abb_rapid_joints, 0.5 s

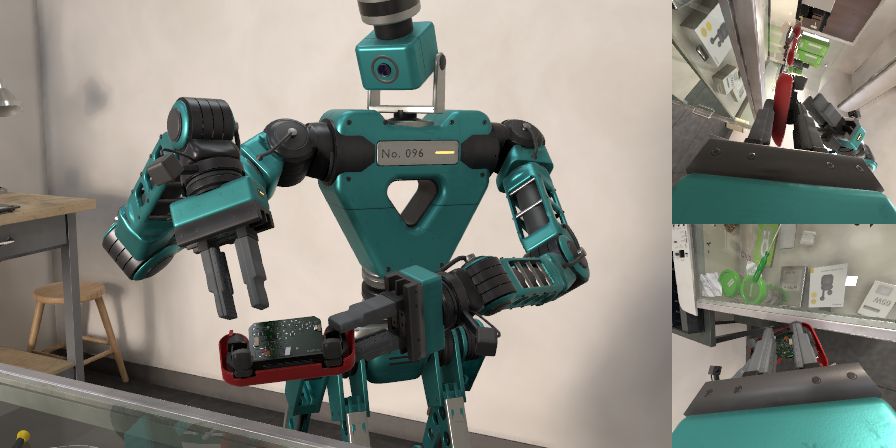R joints 40 56 -8 101 -117 97 48, 511 -401 126, 51 10 -85, -43 -83 -35, 26. L joints 52 -11 -58 61 -91 30 44, 504 -283 72, 19 -97 -17, 12 -15 98, 30. Torso joints 199. Camera 1220 -550 331, -93 33 -17, 33 94 1
T_ROB_R: MoveAbsJ [40.0,56.2,-8.0,101.4,-116.8,97.2,48.1], vmax, fine, tool0;
T_ROB_R: g_MoveTo 25.7;
T_ROB_L: MoveAbsJ [52.3,-10.6,-57.7,61.1,-90.8,29.9,43.8], vmax, fine, tool0;
T_ROB_L: g_MoveTo 29.9;
Set_torso [198.9];

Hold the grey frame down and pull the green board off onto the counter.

T_ROB_R: MoveAbsJ [32.8,53.7,3.1,103.7,-111.1,96.5,64.1], vmax, fine, tool0;
T_ROB_R: g_MoveTo 8.7;
T_ROB_L: MoveAbsJ [52.1,-10.6,-57.6,61.2,-90.6,29.9,43.4], vmax, fine, tool0;
T_ROB_L: g_MoveTo 0.5;
